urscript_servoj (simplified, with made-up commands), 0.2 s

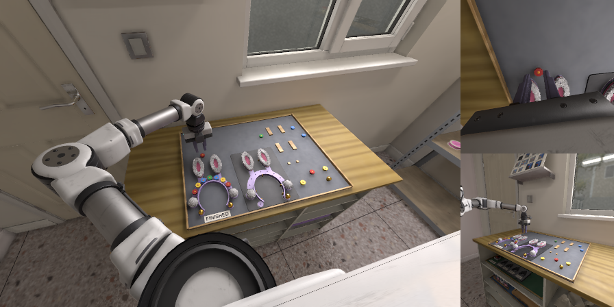R joints -46 96 97 98 85 82 123, 764 -24 57, 0 0 -100, 10 -100 0, 26. Torso joints 609. Base. Camera 245 -21 598, 63 -17 -75, -26 -96 0
servoj([-0.8051, 1.6808, 1.6908, 1.7191, 1.4832, 1.4345, 2.1406])
rq_move(196)
set_torso([0.609])
set_base([0.000, 0.000, 0.0000])

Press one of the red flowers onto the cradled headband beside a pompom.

servoj([-0.8041, 1.6819, 1.6907, 1.7211, 1.4846, 1.4337, 2.1361])
